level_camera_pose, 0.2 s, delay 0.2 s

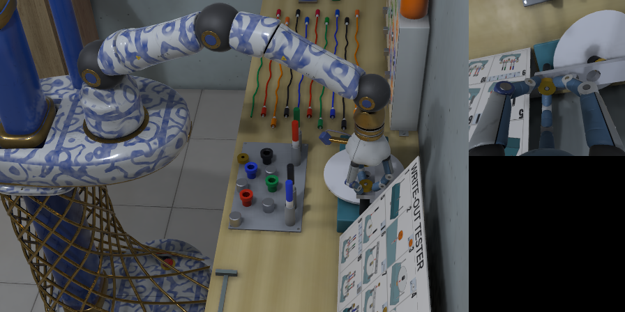R 199 1167 1137, 0 100 0, 74 0 67, 23, tips 0 -19 146, 17 10 146, -17 10 146. Base. Camera 1302, -5 68 73, 100 7 0
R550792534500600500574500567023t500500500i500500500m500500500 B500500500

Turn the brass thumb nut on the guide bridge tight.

R550791534500600500569500573026t500499500i501499500m499502500
